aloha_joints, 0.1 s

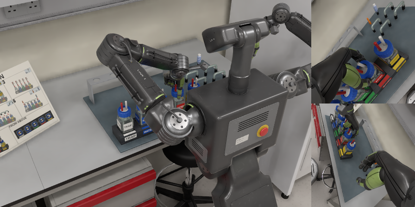R joints 142 92 -103 127 117 -83 -3, 310 -299 284, 1 1 -100, 69 72 1, 24, tips 15 27 124, 24 66 125, 6 66 126, -10 40 66, -22 39 60. L joints 122 16 -116 122 68 -58 96, 401 -21 144, -1 1 -100, -94 34 1, 48, tips 16 -15 124, 24 -78 125, 6 -77 125, -10 -40 60, -21 -40 54. Torso joints 457. Base. Camera -669 663 1038, 70 -38 -60, -49 -87 -2
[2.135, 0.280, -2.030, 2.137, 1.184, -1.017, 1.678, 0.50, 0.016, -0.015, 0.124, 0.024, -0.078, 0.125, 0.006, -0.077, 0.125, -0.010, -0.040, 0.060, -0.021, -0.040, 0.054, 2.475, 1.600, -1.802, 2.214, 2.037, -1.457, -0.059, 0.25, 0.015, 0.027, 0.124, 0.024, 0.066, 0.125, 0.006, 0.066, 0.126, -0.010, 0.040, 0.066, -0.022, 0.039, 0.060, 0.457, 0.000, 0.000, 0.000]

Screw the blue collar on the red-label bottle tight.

[2.106, 0.392, -2.051, 2.115, 1.230, -0.760, 1.198, 0.34, 0.016, -0.030, 0.122, 0.023, -0.069, 0.124, 0.006, -0.070, 0.123, -0.010, -0.041, 0.057, -0.021, -0.041, 0.052, 2.475, 1.605, -1.801, 2.212, 2.038, -1.461, -0.064, 0.25, 0.015, 0.027, 0.124, 0.024, 0.067, 0.125, 0.006, 0.066, 0.125, -0.010, 0.040, 0.066, -0.021, 0.039, 0.060, 0.457, 0.000, 0.000, 0.000]
